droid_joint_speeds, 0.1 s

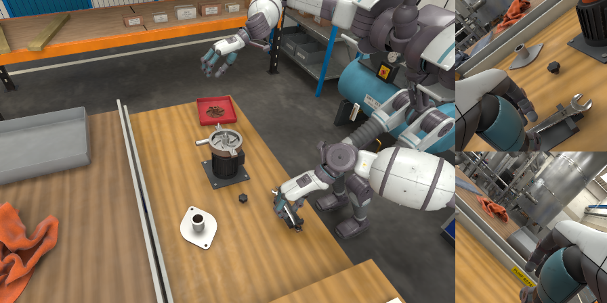R joints 128 76 -96 130 30 -54 62, 729 -300 957, 45 -8 -89, 88 20 43, 27, tips 21 34 153, 29 81 154, 5 82 155. L joints 99 68 -84 125 38 -62 66, 665 268 742, 2 1 -100, -100 5 -2, 20, tips 22 -39 152, 30 -78 154, 6 -80 154. Torso joints 319. Base. Camera 1071 723 1528, -27 -68 -68, -93 36 2

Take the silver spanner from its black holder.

[0.00, 0.00, 0.00, 0.00, 0.00, 0.00, 0.00, 0.77, 0.000, 0.000, 0.000, 0.000, 0.000, 0.000, 0.000, 0.000, 0.000, -0.02, -0.02, 0.00, -0.03, -0.02, 0.01, 0.01, 0.86, 0.009, -0.027, 0.003, 0.000, 0.032, 0.007, 0.008, 0.034, 0.007, 0.000, 0.000, 0.000, 0.00]
